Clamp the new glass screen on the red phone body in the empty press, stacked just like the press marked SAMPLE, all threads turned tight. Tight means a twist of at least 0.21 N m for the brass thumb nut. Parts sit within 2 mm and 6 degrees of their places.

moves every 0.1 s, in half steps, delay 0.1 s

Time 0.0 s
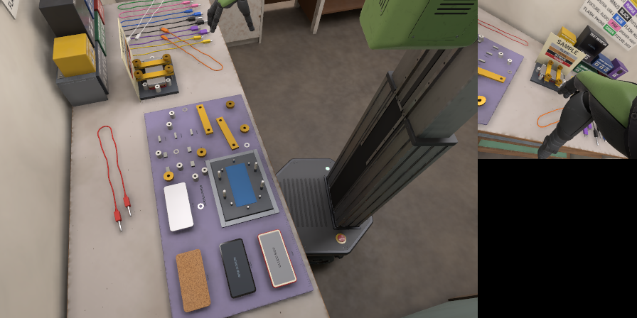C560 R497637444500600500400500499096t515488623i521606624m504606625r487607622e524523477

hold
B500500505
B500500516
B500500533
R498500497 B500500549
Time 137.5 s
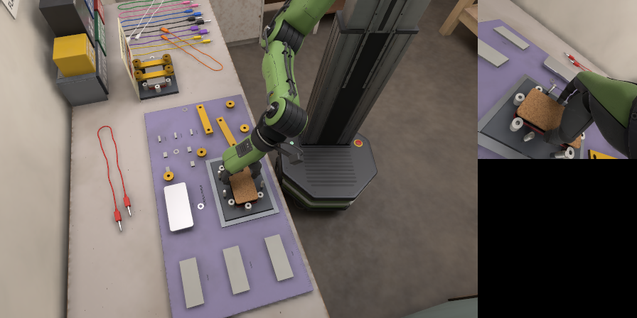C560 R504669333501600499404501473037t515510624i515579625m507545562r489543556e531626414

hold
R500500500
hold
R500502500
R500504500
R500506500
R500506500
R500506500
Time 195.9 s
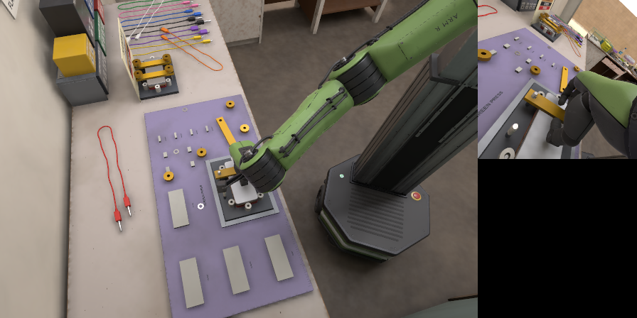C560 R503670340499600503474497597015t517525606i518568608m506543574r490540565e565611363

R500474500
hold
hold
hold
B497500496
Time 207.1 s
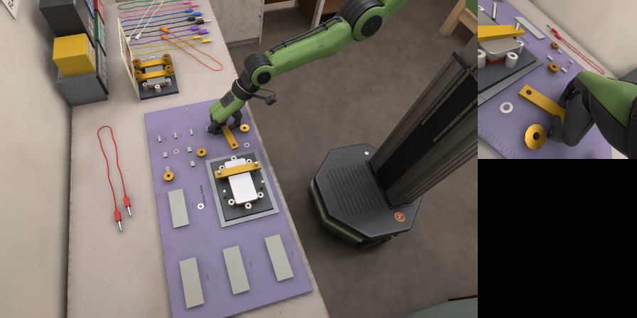C560 R492681379498600499409498458008t518530606i518563607m507543571r490540563e579611418

Rm500500497
Rm500500497r500500497
hold
R498502504m500500497r500501497
R497502507
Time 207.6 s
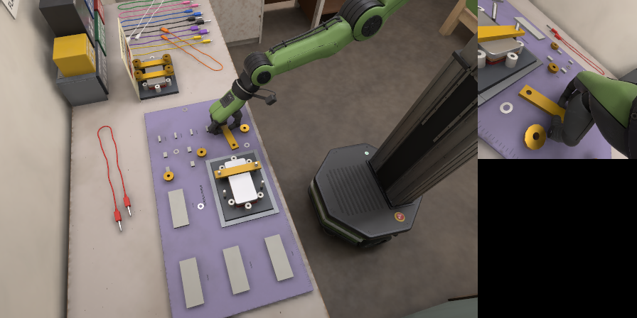C560 R492681379498600499410497458008t518530606i518563608m506543567r490540559e579611418

R495500511500502500500
R495500511500502500500m500501498r500501499
R495500511
Rt500501499i501497499m500500499
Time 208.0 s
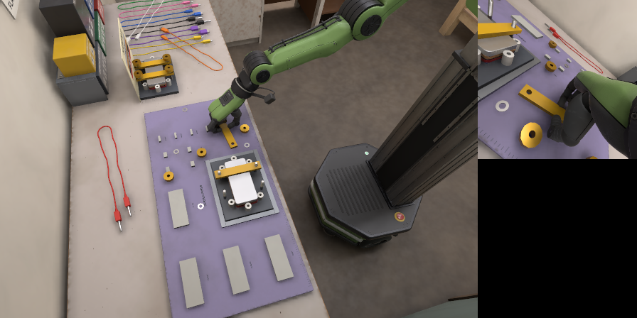C560 R492681381498600499409498459008t518530606i518563608m506543565r490541557e579611418

R499502503500500500500t499500500i500499500m500499501r500499501
Rt500498500i500502500
R500500500t500497500i500503500
Rt500495501i500504500
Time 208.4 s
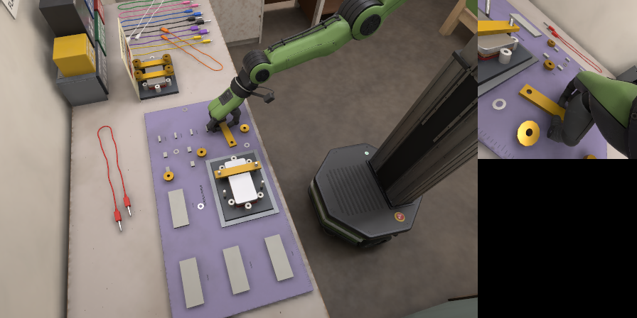C560 R491681382498600499409498459009t518530606i518564609m506543564r490541558e579611419

Rt499495500i499506499m500500503r500500502
Rt499497500i499504499m500500506r500500505
Rm500500506r500499506
R501500497m500501506r500500505
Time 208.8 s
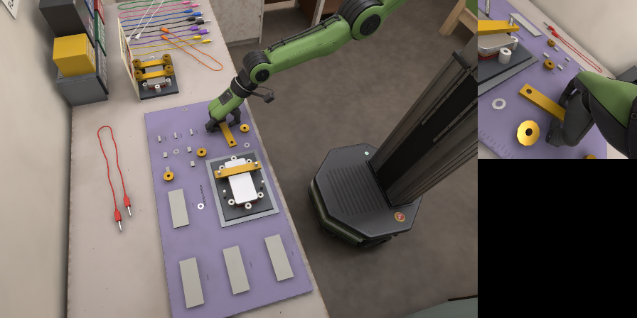C560 R491681382498600499409498459017t517524606i517570608m506543568r490540560e579611419

R501500494r500500503
R503500491r500500502
R505500489500498500500m500500501
R505500489500498500500r500500501
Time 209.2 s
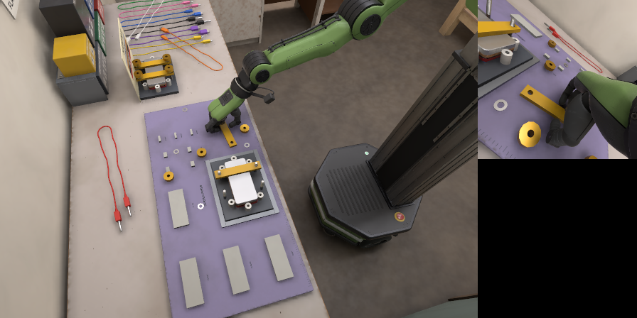C560 R492681381498600499409498459018t517524606i517570607m506544573r490540565e579611418

R504500492
hold
hold
R500500500500500500500
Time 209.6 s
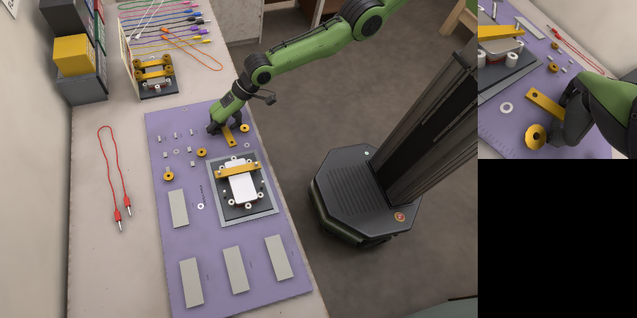C560 R492681379498600499410498458018t517524606i517570607m506543574r490540566e579611418

hold
hold
hold
R500500500498502501500
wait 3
Rt501505500i501495500
hold
